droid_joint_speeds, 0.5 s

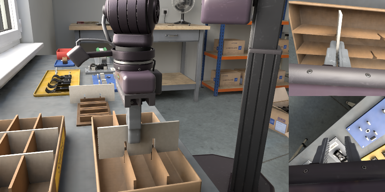R joints 147 -9 -141 102 -19 44 -157, 442 28 232, -1 0 -100, 0 100 0, 30. L joints 10 116 -85 74 -19 41 -65, 102 759 91, 0 -1 -100, 58 -81 0, 3. Torso joints 685. Base. Camera -74 1130 298, 37 -88 -31, -92 -39 1

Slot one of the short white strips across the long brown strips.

[0.00, 0.00, 0.00, 0.00, 0.00, 0.00, 0.00, 0.73, 0.00, -0.08, -0.02, -0.05, 0.02, -0.03, 0.01, 1.00, 0.000, 0.000, 0.000, 0.000]
